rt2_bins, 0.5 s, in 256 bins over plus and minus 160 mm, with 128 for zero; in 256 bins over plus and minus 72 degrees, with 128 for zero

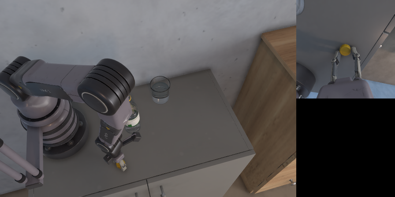R 192 -182 19, -1 1 -100, 54 -84 -1, 31. Camera 261 -516 853, 10 56 -82, 97 -25 -6

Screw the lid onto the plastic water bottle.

0 128 128 128 128 128 128 255
